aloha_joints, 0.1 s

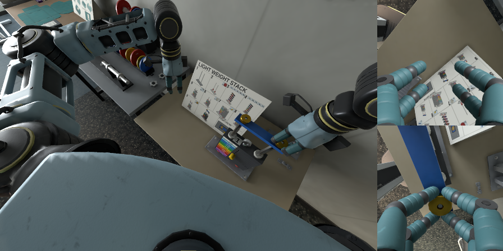R joints 89 66 -74 140 101 -100 115, 316 -193 366, 0 0 -100, 76 -64 0, 2, tips 19 -9 130, 19 10 130, -19 9 129, -19 -8 129. L joints 87 54 -82 112 90 -96 -98, 443 200 328, 0 1 -100, 91 41 0, 37, tips 19 27 131, 19 -26 131, -19 -27 131, -19 26 131. Torso joints 775. Base. Camera 114 21 714, 42 15 -90, 34 -94 0
[1.518, 0.938, -1.426, 1.950, 1.575, -1.681, -1.711, 0.33, 0.019, 0.027, 0.131, 0.019, -0.026, 0.131, -0.019, -0.027, 0.131, -0.019, 0.026, 0.131, 1.550, 1.146, -1.283, 2.444, 1.768, -1.744, 2.014, 0.02, 0.019, -0.009, 0.130, 0.019, 0.010, 0.130, -0.019, 0.009, 0.129, -0.019, -0.008, 0.129, 0.775, 0.000, 0.000, 0.000]

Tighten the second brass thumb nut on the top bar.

[1.518, 0.939, -1.426, 1.953, 1.575, -1.681, -1.710, 0.33, 0.019, 0.026, 0.131, 0.019, -0.026, 0.131, -0.019, -0.026, 0.131, -0.019, 0.026, 0.131, 1.555, 1.148, -1.285, 2.447, 1.771, -1.743, 2.349, 0.00, 0.018, 0.000, 0.126, 0.021, -0.008, 0.121, -0.017, -0.009, 0.119, -0.017, 0.008, 0.121, 0.775, 0.000, 0.000, 0.000]
